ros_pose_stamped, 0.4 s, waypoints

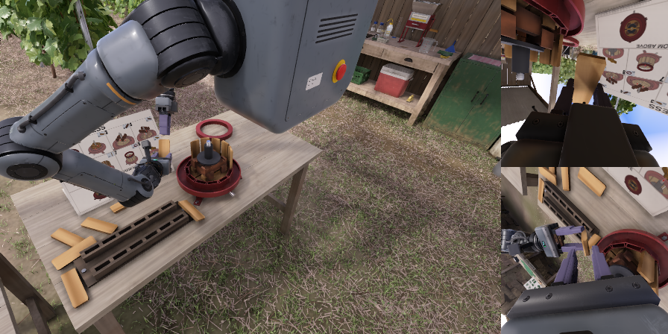R 475 49 1055, -42 41 -81, 57 -57 -59, 29. L 429 95 982, 67 -67 -32, 70 71 -1, 39. Base. Camera -317 477 1610, 49 -60 -63, -73 -68 8
right_pose: {position: {x: 0.4745, y: 0.0487, z: 1.0551}, orientation: {x: -0.879, y: -0.365, z: 0.119, w: 0.283}}
right_gripper: {position: 0.0294}
left_pose: {position: {x: 0.4292, y: 0.0952, z: 0.9824}, orientation: {x: 0.307, y: 0.753, z: -0.225, w: 0.537}}
left_gripper: {position: 0.0388}
base: {forward: 0.0000, left: 0.0000, turn_left: 0.000}

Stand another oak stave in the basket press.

right_pose: {position: {x: 0.4755, y: 0.0490, z: 1.0550}, orientation: {x: -0.878, y: -0.364, z: 0.118, w: 0.287}}
right_gripper: {position: 0.0339}
left_pose: {position: {x: 0.4303, y: 0.0946, z: 0.9833}, orientation: {x: 0.309, y: 0.747, z: -0.226, w: 0.543}}
left_gripper: {position: 0.0000}
